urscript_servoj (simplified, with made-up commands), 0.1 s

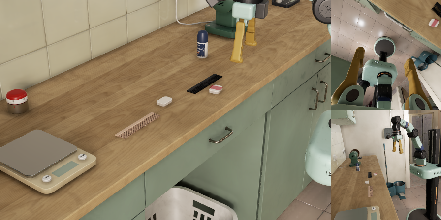R joints -13 19 49 0 112 13, 329 63 245, 1 1 -100, 0 -100 -1, 100. Torso joints 634. Camera -3 1246 746, 36 -80 -48, -91 -41 -1
servoj([-0.2246, 0.3253, 0.8557, 0.0027, 1.9469, 0.2257])
rq_move(0)
set_torso([0.634])

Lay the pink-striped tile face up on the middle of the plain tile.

servoj([-0.1520, 0.2514, 1.0426, -0.0135, 1.7749, 0.1574])
rq_move(82)
